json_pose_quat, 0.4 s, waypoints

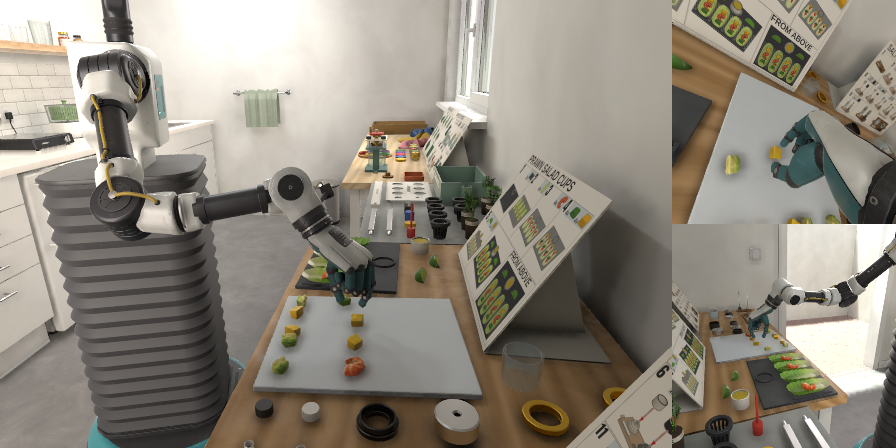R 478 -544 59, 0 1 -100, 83 -55 -1, 15, tips 15 25 124, 15 68 126, 6 43 74, -10 40 66, -21 39 60. Base. Camera 353 -1228 434, 14 94 -32, 99 -15 -2
{"arm": {"position": [0.478, -0.544, 0.059], "rotation": [0.004, -0.882, -0.472, -0.002], "gripper": 0.015, "thumb": [0.015, 0.025, 0.124], "index": [0.015, 0.068, 0.126], "middle": [0.006, 0.043, 0.074], "ring": [-0.010, 0.040, 0.066], "little": [-0.021, 0.039, 0.060]}, "base": [0.000, 0.000, 0.000]}

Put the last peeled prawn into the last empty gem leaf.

{"arm": {"position": [0.456, -0.689, 0.060], "rotation": [-0.001, -0.957, -0.291, 0.000], "ring": [-0.010, 0.041, 0.065], "little": [-0.021, 0.039, 0.059]}}
